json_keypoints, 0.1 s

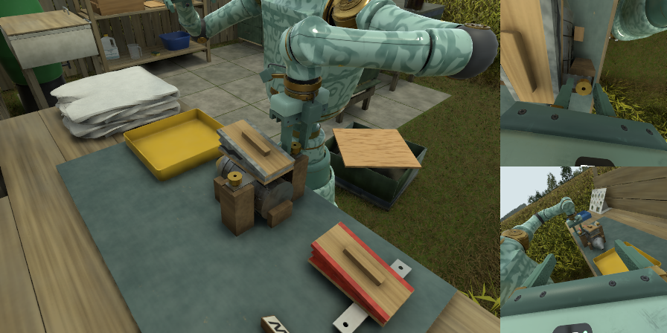R 402 -58 1237, 5 98 -21, 99 -8 -13, 110. L 357 439 1033, 0 -1 -100, -99 -13 0, 37. Base. Camera 683 891 1397, -35 -71 -61, -90 44 0
{"right": {"points": [396.0, -174.8, 1261.8, 337.3, -52.7, 1245.2, 465.7, -62.5, 1227.8]}, "left": {"points": [356.6, 440.8, 1153.2, 328.9, 435.4, 1033.1, 385.3, 442.6, 1033.3]}, "base": [0.0, 0.0, 0.000]}

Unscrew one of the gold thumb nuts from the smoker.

{"right": {"points": [396.1, -174.8, 1261.7, 337.4, -52.7, 1245.2, 465.9, -62.5, 1227.7]}, "left": {"points": [356.8, 440.6, 1152.7, 331.2, 450.0, 1032.4, 383.7, 428.0, 1033.0]}, "base": [-0.1, 0.0, 0.000]}
